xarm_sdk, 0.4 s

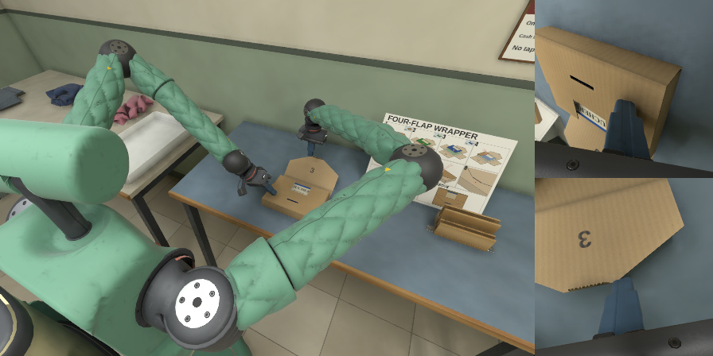R 865 -175 77, -4 0 -100, 5 100 0, 0. L 608 -115 52, 26 -57 -78, 23 82 -53, 0. Base. Camera -29 -444 830, 63 35 -70, 45 -89 -4
right.set_servo_cartesian([865.2, -174.5, 77.3, -179.8, -2.3, 177.2])
right.set_gripper_position(0)
left.set_servo_cartesian([608.4, -114.5, 52.4, -145.8, 20.3, 177.3])
left.set_gripper_position(0)
base.move(0.0, 0.0, 0.0)

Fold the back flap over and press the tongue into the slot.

right.set_servo_cartesian([805.4, -171.5, 103.9, -179.9, -18.9, 177.2])
left.set_servo_cartesian([609.6, -115.2, 46.7, -146.2, 20.2, 177.3])
base.move(-0.1, 0.0, 0.0)
